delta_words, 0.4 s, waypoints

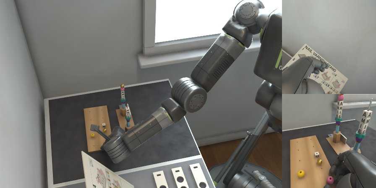R -136 1080 814, -48 84 26, 48 0 88, 14, tips 17 26 106, 17 68 108, 6 44 74, -10 40 66, -21 39 60. L 226 702 391, -64 17 75, 76 -1 65, 96, tips 15 12 123, 21 -106 124, 4 -106 125, -13 -107 122, -28 -104 102. Base. Camera 1088, 0 71 71, 100 0 0

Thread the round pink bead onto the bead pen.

R right 1 close 1t501501500i500498500m500500499r500500500l500500499 L right 0 B500500500
